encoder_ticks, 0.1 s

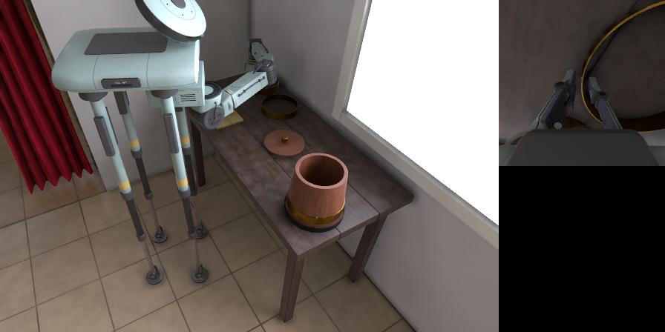R joints -37 96 -100 62 104 -88 -46, 466 582 36, -6 -8 -100, 60 80 -10, 22. Torso joints 600. Base. Camera 293 -1200 1103, 7 72 -69, 100 -8 1
1632,3144,909,2758,3233,1045,1529,22,600,0,0,2048

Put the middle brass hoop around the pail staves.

1632,3144,909,2757,3233,1045,1529,0,600,0,0,2048
